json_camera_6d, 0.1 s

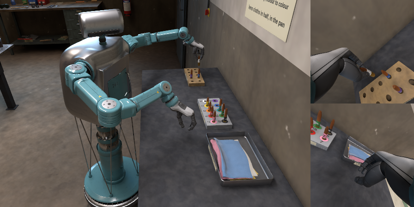R 152 110 1195, 9 86 50, 92 12 -38, 20, tips 15 29 124, 21 64 125, 4 64 125. L 324 -335 1813, 11 84 52, -99 11 4, 3, tips 17 -33 124, 16 -59 125, 7 -44 63. Base. Camera 846, -3 -85 -52
{"right": {"position": [0.152, 0.110, 1.195], "rotation": [0.391, -0.493, 0.777, 0.916, 0.124, -0.382], "gripper": 0.020, "thumb": [0.015, 0.029, 0.124], "index": [0.021, 0.064, 0.125], "middle": [0.004, 0.064, 0.125]}, "left": {"position": [0.324, -0.335, 1.813], "rotation": [0.026, 0.524, -0.851, -0.993, 0.110, 0.037], "gripper": 0.003, "thumb": [0.017, -0.033, 0.124], "index": [0.016, -0.059, 0.125], "middle": [0.007, -0.044, 0.063]}, "base": [0.000, 0.000, 0.000]}

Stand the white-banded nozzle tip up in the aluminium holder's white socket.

{"right": {"position": [0.152, 0.110, 1.195], "rotation": [0.391, -0.493, 0.777, 0.916, 0.124, -0.382], "gripper": 0.021, "thumb": [0.015, 0.029, 0.124], "index": [0.021, 0.064, 0.125], "middle": [0.004, 0.064, 0.126]}, "left": {"position": [0.325, -0.323, 1.773], "rotation": [0.027, 0.524, -0.851, -0.993, 0.110, 0.036], "gripper": 0.000, "thumb": [0.018, -0.048, 0.120], "index": [0.018, -0.045, 0.120], "middle": [0.007, -0.045, 0.063]}, "base": [0.000, 0.000, 0.000]}
